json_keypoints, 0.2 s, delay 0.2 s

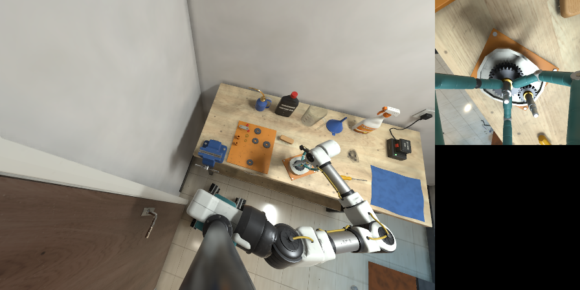R 505 -321 52, 0 0 -100, 71 -71 0, 18, tips 0 -15 165, 13 8 167, -13 8 167. Base. Camera 26 16 1095, 32 17 -93, 46 -89 -1
{"arm": {"points": [505.3, -321.0, 172.1, 492.0, -307.7, 52.1, 518.8, -334.6, 52.1], "thumb": [0.0, -15.2, 165.2], "index": [13.4, 7.8, 167.0], "middle": [-13.5, 7.8, 167.3]}, "base": [0.0, 0.0, 0.000]}

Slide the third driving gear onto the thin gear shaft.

{"arm": {"points": [504.1, -319.9, 252.2, 486.3, -302.1, 132.2, 522.2, -338.0, 132.3], "thumb": [0.0, -21.2, 166.4], "index": [18.9, 11.0, 167.0], "middle": [-18.9, 11.0, 167.1]}, "base": [0.1, 0.0, 0.000]}
